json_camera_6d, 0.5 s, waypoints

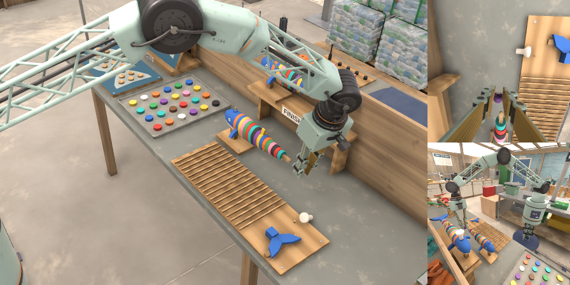R 275 81 1370, -12 61 78, -86 33 -39, 20. Base. Camera 1027, 0 -77 -63
{"arm": {"position": [0.275, 0.081, 1.370], "rotation": [0.493, 0.722, -0.485, -0.862, 0.329, -0.386], "gripper": 0.020}, "base": [0.000, 0.000, 0.000]}

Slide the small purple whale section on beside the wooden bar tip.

{"arm": {"position": [0.259, 0.068, 1.366], "rotation": [0.558, 0.701, -0.445, -0.815, 0.364, -0.451], "gripper": 0.000}, "base": [0.000, 0.000, 0.000]}
